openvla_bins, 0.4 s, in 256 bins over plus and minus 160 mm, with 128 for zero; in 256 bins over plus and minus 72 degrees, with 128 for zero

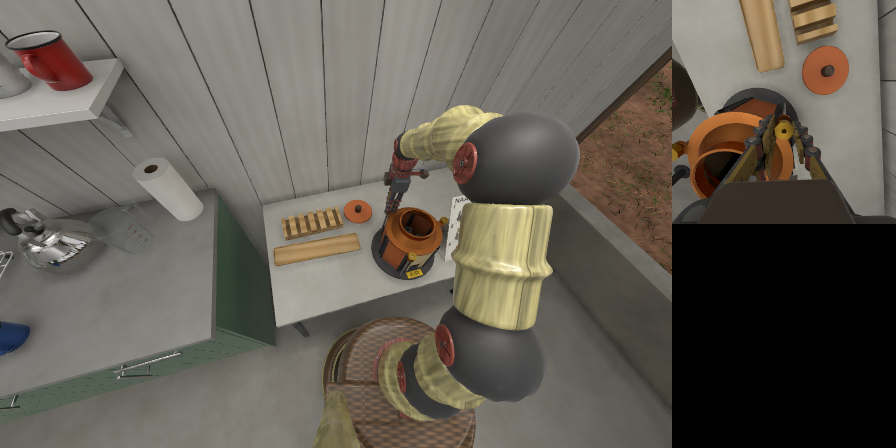R 211 -74 874, 1 54 84, -5 -84 54, 27. Base. Camera 924, 0 -54 -84

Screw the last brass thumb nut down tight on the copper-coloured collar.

128 131 134 128 128 128 35 128 128 128
